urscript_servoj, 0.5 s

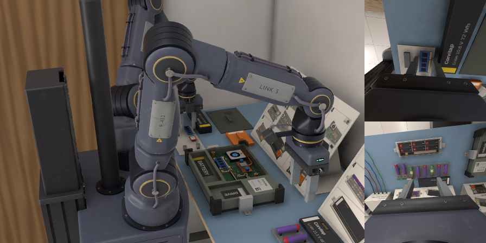R joints 8 4 -4 105 -21 68 -4, 375 -341 243, 0 0 -100, 0 100 0, 60. L joints 40 24 -2 117 -31 29 -106, 312 433 30, 0 0 -100, 100 0 0, 35. Torso joints 537. Base. Camera -84 -1099 845, 21 87 -45, 97 -25 -3
servoj([0.1334, 0.0722, -0.0715, 1.8316, -0.3607, 1.1844, -0.0783]) # right
rq_move(116) # right
servoj([0.6960, 0.4224, -0.0324, 2.0388, -0.5353, 0.5019, -1.8446]) # left
rq_move(173) # left
set_torso([0.537])
set_base([0.000, 0.000, 0.0000])

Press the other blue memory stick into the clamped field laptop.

servoj([0.6971, 0.4391, -0.0383, 2.0368, -0.5421, 0.4879, -1.8404]) # left
rq_move(254) # left
set_base([0.000, 0.000, 0.0002])
